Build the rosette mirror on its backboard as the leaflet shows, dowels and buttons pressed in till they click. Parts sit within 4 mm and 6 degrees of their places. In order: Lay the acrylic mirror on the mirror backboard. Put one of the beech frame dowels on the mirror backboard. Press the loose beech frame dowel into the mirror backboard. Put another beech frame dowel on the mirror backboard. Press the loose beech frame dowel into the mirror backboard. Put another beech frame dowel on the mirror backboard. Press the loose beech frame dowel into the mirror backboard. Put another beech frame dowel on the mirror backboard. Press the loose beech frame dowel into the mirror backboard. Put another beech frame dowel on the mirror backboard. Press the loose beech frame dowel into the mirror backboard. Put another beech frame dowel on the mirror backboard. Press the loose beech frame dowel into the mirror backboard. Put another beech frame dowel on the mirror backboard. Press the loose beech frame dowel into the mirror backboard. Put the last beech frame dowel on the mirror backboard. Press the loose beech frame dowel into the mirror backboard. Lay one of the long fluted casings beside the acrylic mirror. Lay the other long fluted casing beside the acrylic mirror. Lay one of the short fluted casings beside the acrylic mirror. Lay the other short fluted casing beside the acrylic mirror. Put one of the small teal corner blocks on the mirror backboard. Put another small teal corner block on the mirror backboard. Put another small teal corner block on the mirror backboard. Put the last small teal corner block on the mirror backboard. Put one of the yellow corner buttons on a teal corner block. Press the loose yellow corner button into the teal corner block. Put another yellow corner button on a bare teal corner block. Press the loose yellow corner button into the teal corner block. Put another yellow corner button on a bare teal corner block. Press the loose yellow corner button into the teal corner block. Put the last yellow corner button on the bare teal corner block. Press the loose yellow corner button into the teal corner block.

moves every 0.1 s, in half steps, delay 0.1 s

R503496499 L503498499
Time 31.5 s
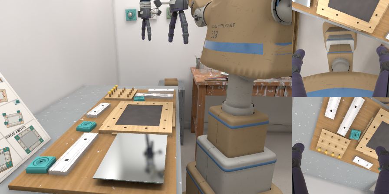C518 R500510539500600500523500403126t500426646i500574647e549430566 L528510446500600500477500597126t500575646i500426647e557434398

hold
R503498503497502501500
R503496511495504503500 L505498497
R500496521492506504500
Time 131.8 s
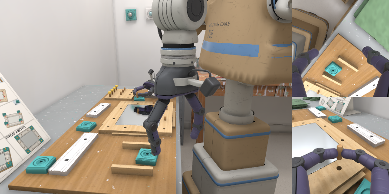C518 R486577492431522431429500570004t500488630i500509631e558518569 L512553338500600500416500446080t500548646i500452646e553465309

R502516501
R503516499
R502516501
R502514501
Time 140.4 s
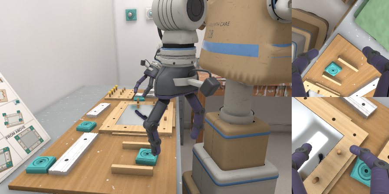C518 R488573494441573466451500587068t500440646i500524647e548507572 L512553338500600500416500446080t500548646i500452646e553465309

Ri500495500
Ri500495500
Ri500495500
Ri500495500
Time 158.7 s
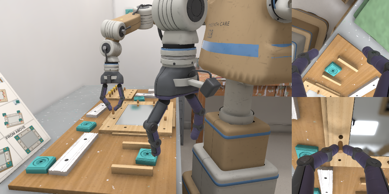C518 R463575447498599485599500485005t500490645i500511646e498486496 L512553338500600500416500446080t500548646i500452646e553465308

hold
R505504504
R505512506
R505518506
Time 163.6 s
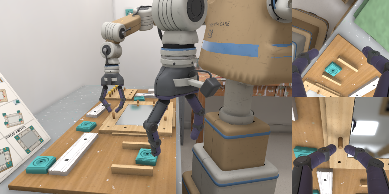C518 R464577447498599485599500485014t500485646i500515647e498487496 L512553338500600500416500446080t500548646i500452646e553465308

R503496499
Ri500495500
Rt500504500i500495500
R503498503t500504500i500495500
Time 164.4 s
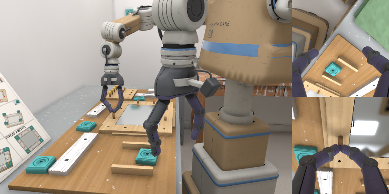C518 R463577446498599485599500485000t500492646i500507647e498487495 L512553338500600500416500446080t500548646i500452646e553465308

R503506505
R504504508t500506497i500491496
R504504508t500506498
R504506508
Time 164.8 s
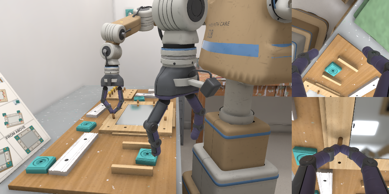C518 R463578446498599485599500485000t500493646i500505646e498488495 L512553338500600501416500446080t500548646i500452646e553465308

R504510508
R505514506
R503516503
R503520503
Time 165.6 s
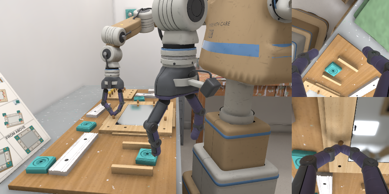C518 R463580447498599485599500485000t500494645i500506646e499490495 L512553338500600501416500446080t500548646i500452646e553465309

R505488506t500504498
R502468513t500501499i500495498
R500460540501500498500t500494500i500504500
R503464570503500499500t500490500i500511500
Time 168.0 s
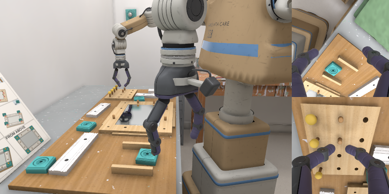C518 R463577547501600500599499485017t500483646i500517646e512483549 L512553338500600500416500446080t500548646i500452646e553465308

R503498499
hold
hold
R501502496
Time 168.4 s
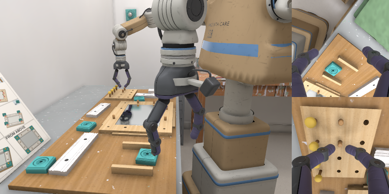C518 R463578548501600500599499485017t500483646i500517646e512483549 L512553338500600500416500446080t500548646i500452646e553465308

R501508496
R501518496499500502500
R503522497
R503520499
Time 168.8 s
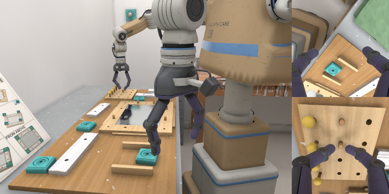C518 R463581547500600500599500485017t500483646i500517646e511485549 L512553338500600500416500446080t500548646i500452646e553465308

R503514499
hold
hold
R504498499
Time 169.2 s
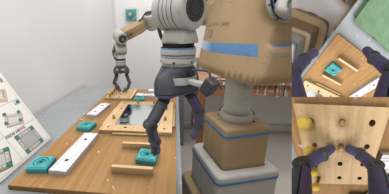C518 R463584547500600500599500485017t500483646i500517646e511487548 L512553338500600500416500446080t500548646i500452646e553465308

Rt500504500i500495500
hold
R503496499t500504500
Rt500504500i500495500
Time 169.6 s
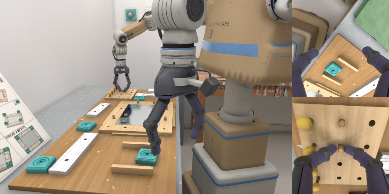C518 R463584547500600500599500485010t500486646i500512646e511487548 L512553338500600500416500446080t500548646i500452646e553465308

Rt500504500i500495500
Rt500499500i500499500
Rt500503498i500494497
Rt500507497i500488494
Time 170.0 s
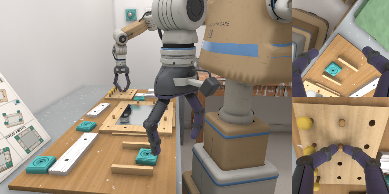C518 R463584547500600500599500485008t500487646i500512647e511487548 L512553338500600500416500446080t500548646i500452646e553465308

Rt500511495i500484492
hold
hold
hold
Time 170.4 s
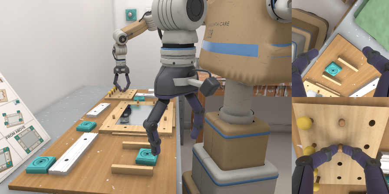C518 R463584547500600500599500485005t500489645i500510646e511487548 L512553338500600500416500446080t500548646i500452646e553465308

hold
R503496497
hold
hold
hold
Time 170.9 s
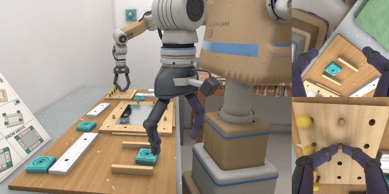C518 R463584547500600500599500485005t500489645i500510646e511487548 L512553338500600500416500446080t500548646i500452646e553465308

R503488499
R503478499
R504464499
R504454493
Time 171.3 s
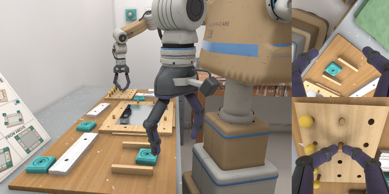C518 R463582547500600500599500485005t500489645i500510646e511486549 L512553338500600500416500446080t500548646i500452646e553465308

R506452468
R507454437
R511468411
R512484395
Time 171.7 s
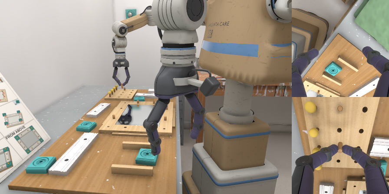C518 R463572537499600500599501485005t500489645i500510646e512479549 L512553338500600500416500446080t500548646i500452646e553465309

R513494391
R512498393
R513498391
R513498391
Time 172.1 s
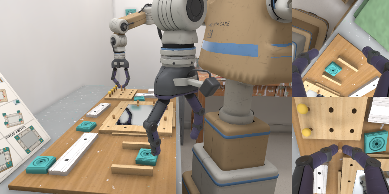C518 R465571513500600500599501485005t500489645i500510646e506480539 L512553338500600500416500446080t500548646i500452646e553465309

R513498391e471494426
R510498392500498500500e472488416 Le494500505
R510504399e477498418
R512510407
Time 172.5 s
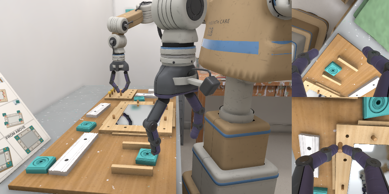C518 R467572489500600501599500486005t500489645i500510646e500479523 L512553338500600500416500446080t500548646i500452646e553465309

R507512435
R507520463
R502512486
hold
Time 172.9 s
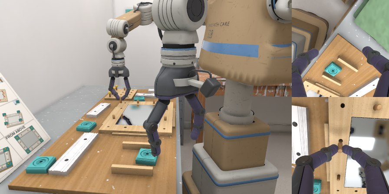C518 R468574477500600501599500486005t500489645i500510646e498481515 L512553338500600500416500446080t500548646i500452646e553464309

hold
hold
hold
hold
R503498505
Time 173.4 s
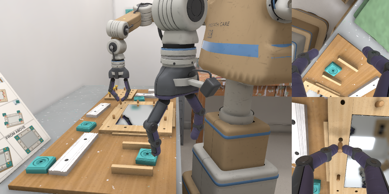C518 R468575476500600500599500486005t500489645i500510646e498482514 L512553338500600500416500446080t500548646i500452646e553464309

hold
hold
hold
R502508501
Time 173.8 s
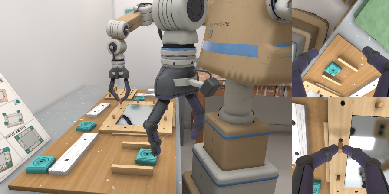C518 R468575476500600500599500486005t500489645i500510646e498482515 L512553338500600500416500446080t500548646i500452646e553464309

R504518501
R504518501
R504514501
R503510503
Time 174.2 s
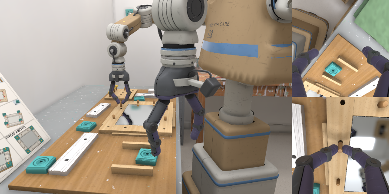C518 R468579476500600500599500486005t500489645i500510646e498484514 L512553338500600500416500446080t500548646i500452646e553464309

R503508503
R501508503
R502508501
hold
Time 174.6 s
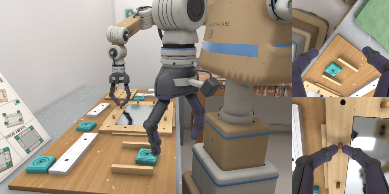C518 R468581476500600500599500486005t500489645i500510646e498486514 L512553338500600500416500446080t500548646i500452646e553464309

hold
hold
R501498503
hold
hold
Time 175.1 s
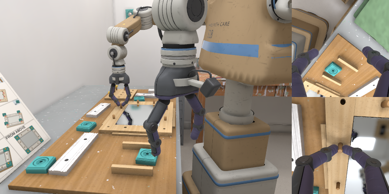C518 R468581476500600500599500486005t500489645i500510646e498486514 L512553338500600500416500446080t500548646i500452646e553465309

hold
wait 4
Rt500507498i500490496
Rt500502499i500497499
R504502501t500499500i500501500
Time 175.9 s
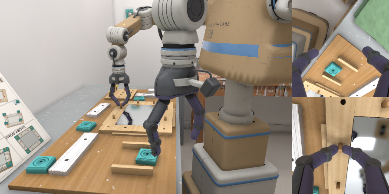C518 R468581476500600500599500486005t500488645i500510646e498486514 L512553338500600500416500446080t500548646i500452646e553464309

Rt500497500i500502500
Ri500502500
hold
R501494503t500501500
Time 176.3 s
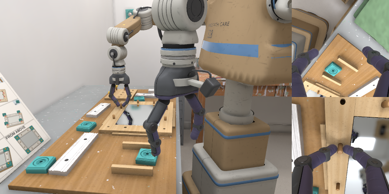C518 R468582476500600500599500486010t500486645i500512646e498486513 L512553338500600500416500446080t500548646i500452646e553464309

R501486503t500501500i500502500
R502478501t500499500
R504478501i500502500
R503482503t500498501
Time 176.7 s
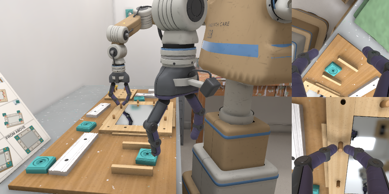C518 R468579476500600500599500486012t500486645i500514646e498484514 L512553338500600500416500446080t500548646i500452646e553464309

R501488503
hold
hold
Rt500506500i500496501
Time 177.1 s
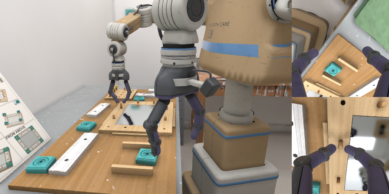C518 R468577476500600500599500486014t500484646i500515646e498483514 L512553338500600500416500446080t500548646i500452646e553464309

hold
Rt500506500i500496500
Rt500506500i500494500
Rt500506500i500494500
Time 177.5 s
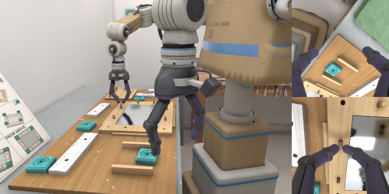C518 R468577476500600500599500486004t500490646i500511647e498483514 L512553338500600500416500446080t500548646i500452646e553464309

hold
Rt500503499i500496499
R503506503t500505498i500493497
R503514503t500506497i500491496
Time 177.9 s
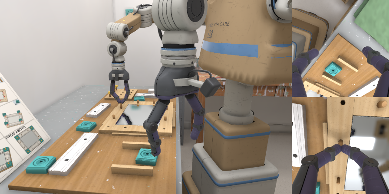C518 R468577476500600500599500486000t500494647i500508648e498483514 L512553338500600500416500446080t500548646i500452646e553464309

R504516501t500507497i500490495
R502516501
R501518503
R503518503
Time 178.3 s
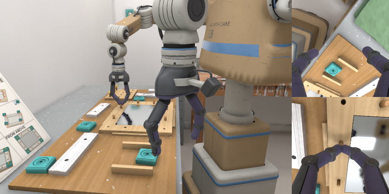C518 R468579476499600500599501486000t500496646i500508647e498485514 L512553338500600500416500446080t500548646i500452646e553464309

Ri500489496
hold
hold
R503488505i500490496
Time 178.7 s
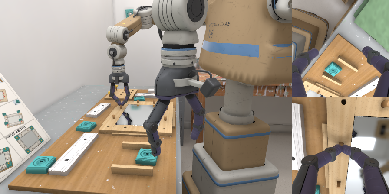C518 R468580476499600500599501486000t500496646i500508647e498486514 L512553338500600500416500446080t500548646i500452646e553465309

R502468515t500500499i500495498
R499460544498500499500t500492500i500504499
R498464575496500501500t500488500i500509500
R500480596494502500500t500489500
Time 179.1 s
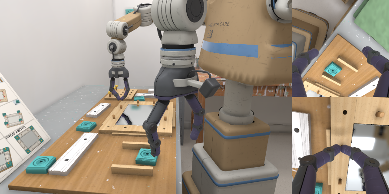C518 R467574485499600499599501486005t500489646i500510646e500481523 L512553338500600501416500446080t500548646i500452646e553464309

R499490606494502500500
R497496610494500500500
R498498608
R498498608496500501500
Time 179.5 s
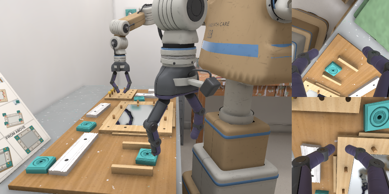C518 R466573506499600495599500486017t500482646i500516647e505480538 L512553338500600500416500446080t500548646i500452646e553464308

R498496608494500500500e532494554
R498498608494500500500
R497498606496500501500
R497498606496500501500
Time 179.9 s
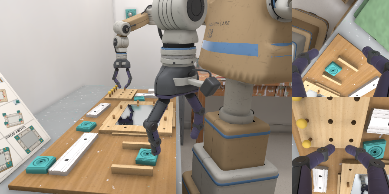C518 R466573532499599489599499486018t500482646i500517647e514480552 L512553338500600500416500446080t500548646i500452646e553464309

R497498606496500501500
R498504600497500501500
R499510590497502501500
R500514563497502501500
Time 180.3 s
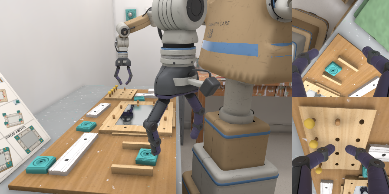C518 R465575554499599486599499485018t500482646i500517647e516483554 L512553338500600500416500446080t500548646i500452646e553464309

R500518534
R502512513
hold
hold
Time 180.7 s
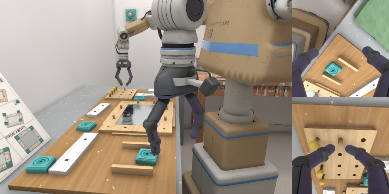C518 R464578559498599485599499485018t500482646i500517647e515485553 L512553338500600500416500446080t500548646i500452646e553464309

hold
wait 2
R504496495
hold
hold
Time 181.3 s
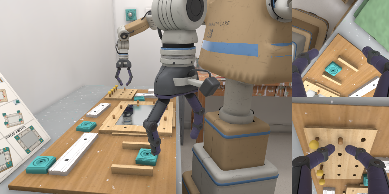C518 R465578559498599485599499485018t500482646i500517647e515485553 L512553338500600500416500446080t500548646i500452646e553464309

R503502497
R503510497
R505518497
R504520499499498502500
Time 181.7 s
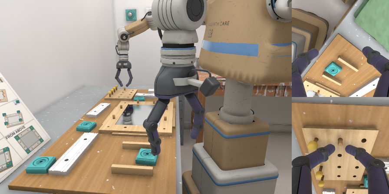C518 R465580558498599485599499485018t500482646i500517647e515487553 L512553338500600500416500446080t500548646i500452646e553464309

R503518499
R503512499
R503504499
hold
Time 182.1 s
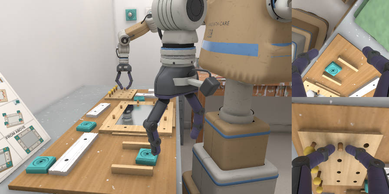C518 R465584559498599485599500486018t500482646i500517647e514489552 L512553338500600500416500446080t500548646i500452646e553464309

hold
R505496497t500504500i500495500
hold
Rt500504500i500495500
Rt500504501i500495500
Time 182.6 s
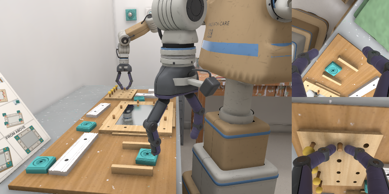C518 R465584558498599485599500486012t500485646i500514647e514489552 L512553338500600500416500446080t500548646i500452646e553464309

Rt500504501i500495500
Rt500501500i500499500
Rt500504498i500493497
Rt500508496i500487494
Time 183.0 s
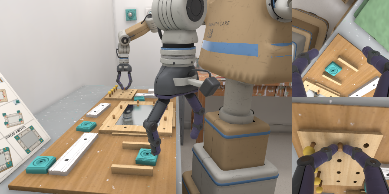C518 R465584558498599485599500486007t500487647i500511648e514489552 L512553338500600500416500446080t500548646i500452646e553464309

Rt500511495i500483492
Rt500510495
Rt500511495
hold
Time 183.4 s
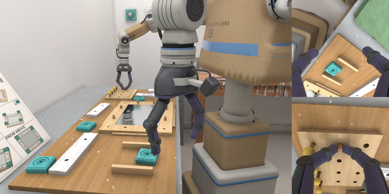C518 R465584558498599485599500486005t500489646i500510646e514489552 L512553338500600500416500446080t500548646i500452646e553464309

Ri500484493
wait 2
R503488499
R503478499
R504464499
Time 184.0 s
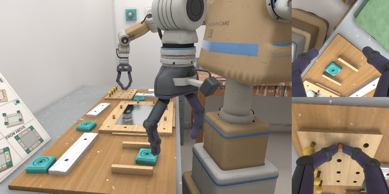C518 R465582558498599485599500486004t500489646i500510646e515488553 L512553338500600500416500446080t500548646i500452646e553464309

R504454493
R508452469
R509456442
R511468418
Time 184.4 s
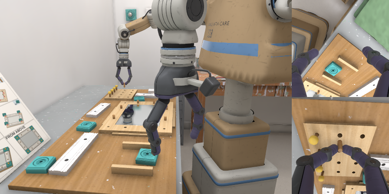C518 R465575556497599485599500486004t500489646i500510646e517483555 L512553338500600500416500446080t500548646i500452646e553464309

R513484404
R514492393
R513496395
R513498395
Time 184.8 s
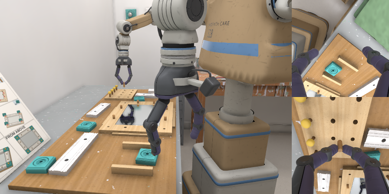C518 R467571533497599486599500486004t500489646i500510646e517481555 L512553338500600500416500446080t500548646i500452646e553464309

R513498395
R515496396
R515496398
R512496399
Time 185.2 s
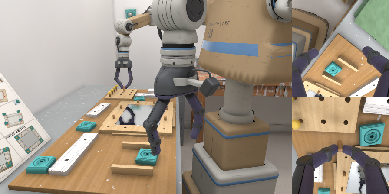C518 R469571510498599486599500486004t500489646i500510646e511481548 L512553338500600500416500446080t500548646i500452646e553464309

R513498397
R512498399
R512498399e465500431
R514498400
